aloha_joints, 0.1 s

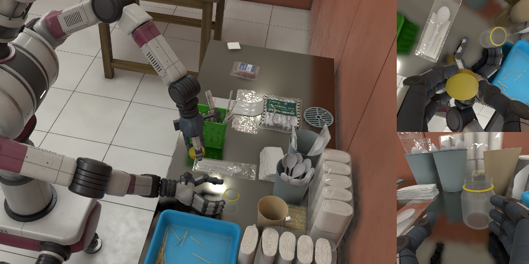R joints 87 -1 41 67 -11 66 52, 750 8 37, 98 17 -10, 17 -99 0, 81, tips 0 -51 145, 23 49 146, 0 49 146, -23 48 146. L joints 137 -5 22 79 -21 -39 145, 660 55 183, 23 -8 -97, 38 -91 17, 44, tips 0 31 144, 23 -16 146, 0 -30 146, -23 -22 147. Torso joints 185. Camera 802 -920 1272, -10 69 -72, 98 19 5
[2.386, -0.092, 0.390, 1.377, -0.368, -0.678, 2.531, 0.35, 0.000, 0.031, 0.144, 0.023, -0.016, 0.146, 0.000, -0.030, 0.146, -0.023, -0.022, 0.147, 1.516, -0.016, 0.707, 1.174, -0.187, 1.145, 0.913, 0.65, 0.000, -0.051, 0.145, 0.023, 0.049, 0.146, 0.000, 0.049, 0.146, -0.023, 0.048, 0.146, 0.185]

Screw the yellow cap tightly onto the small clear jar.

[2.386, -0.092, 0.390, 1.377, -0.368, -0.679, 2.531, 0.23, 0.000, 0.009, 0.137, 0.023, -0.007, 0.142, 0.000, -0.018, 0.143, -0.023, -0.006, 0.142, 1.517, -0.014, 0.711, 1.186, -0.173, 1.164, 0.903, 0.65, 0.000, -0.050, 0.145, 0.023, 0.048, 0.146, 0.000, 0.048, 0.146, -0.023, 0.048, 0.146, 0.185]
